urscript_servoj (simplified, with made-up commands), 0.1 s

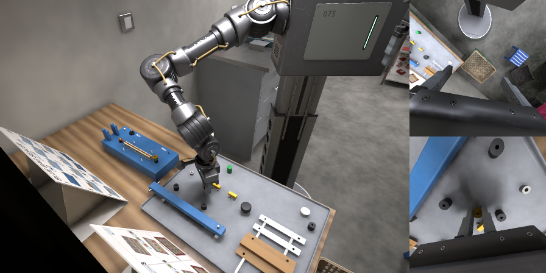R joints 47 62 -75 104 -70 -24 11, 386 -428 30, 0 0 -100, -92 -39 0, 19. L joints 136 20 -88 140 -64 41 -140, 296 112 466, 0 0 -100, 0 100 0, 110. Torso joints 891. Camera 922 -393 714, -77 -5 -64, -5 100 -2
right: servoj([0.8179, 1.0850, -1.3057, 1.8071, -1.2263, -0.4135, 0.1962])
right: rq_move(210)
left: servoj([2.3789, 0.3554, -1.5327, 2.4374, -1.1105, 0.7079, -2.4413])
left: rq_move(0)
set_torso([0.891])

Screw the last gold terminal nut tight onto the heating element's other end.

right: servoj([0.8185, 1.2102, -1.2963, 1.9044, -1.2219, -0.3720, 0.0368])
right: rq_move(254)
left: servoj([2.3803, 0.3537, -1.5304, 2.4391, -1.1086, 0.7085, -2.4363])
